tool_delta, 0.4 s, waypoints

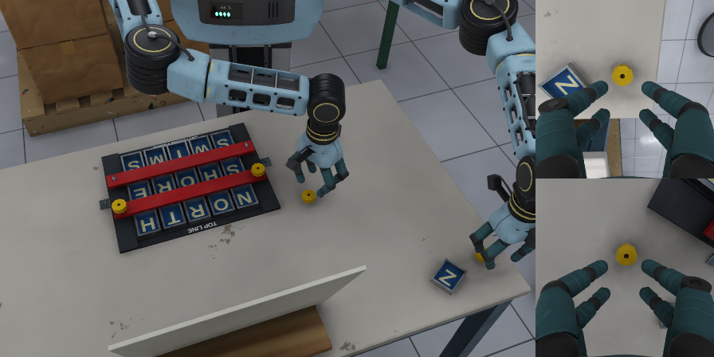R 99 848 679, 0 100 0, -73 0 69, 35, tips 18 -26 131, 19 26 131, -19 26 131, -19 -26 131. L 424 846 506, 0 100 0, 96 0 30, 35, tips 19 26 131, 19 -26 131, -19 -26 131, -19 26 131. Base. Camera 900, 0 78 63, 100 0 0

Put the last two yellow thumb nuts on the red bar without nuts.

R501498533500499531500t501502500i500498500m500499500r500501500 L503501535500501470501t500498500i500502500m500501500r500499500 B500500500
